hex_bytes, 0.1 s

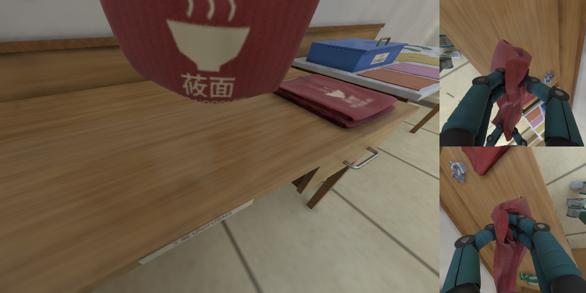R 91 -144 203, 0 91 42, 1 42 -91, 0, tips 0 -21 143, 12 -4 145, -12 -6 143. L -89 -173 209, 0 91 42, 1 -42 91, 3, tips 0 20 144, 12 -1 146, -12 0 145. Base. Head 0 42. Camera 1051, 0 67 74, 100 0 0

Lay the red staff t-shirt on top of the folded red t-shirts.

800800800800800800FFF800800800800800800800800800800800800800800800FFF80080080080080080080080080082C74181F800800
